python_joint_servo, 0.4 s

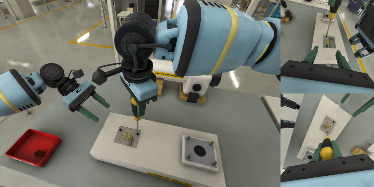R joints 123 8 -90 96 -77 90 -36, 408 41 224, 1 1 -100, 82 57 1, 29. L joints 81 55 -67 95 131 -75 101, 446 182 137, -27 -81 -52, -95 31 1, 59. Torso joints 458. Base. Head 6 45. Camera 162 8 528, 71 7 -70, 10 -99 0
right.servo_j([2.149, 0.135, -1.564, 1.684, -1.353, 1.575, -0.629])
right.gripper.move(0.029)
left.servo_j([1.413, 0.958, -1.161, 1.651, 2.283, -1.315, 1.756])
left.gripper.move(0.059)
torso.move(0.458)
base.move(0.000, 0.000, 0.000)
head.move(0.100, 0.778)

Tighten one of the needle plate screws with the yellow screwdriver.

right.servo_j([2.200, 0.133, -1.627, 1.692, -1.311, 1.512, 0.324])
right.gripper.move(0.000)
left.servo_j([1.417, 0.958, -1.159, 1.650, 2.283, -1.317, 1.757])
torso.move(0.457)
